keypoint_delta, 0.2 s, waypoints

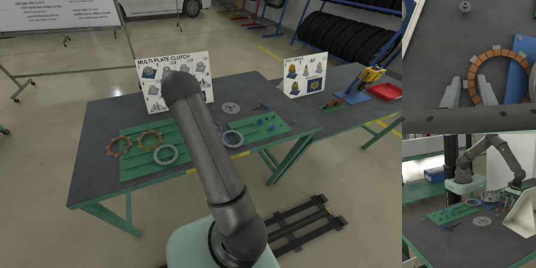R -34 613 671, 42 88 20, 59 -11 -80, 29. Base. Camera 626, 0 75 66, 100 0 0

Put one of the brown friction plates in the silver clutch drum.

R501503501
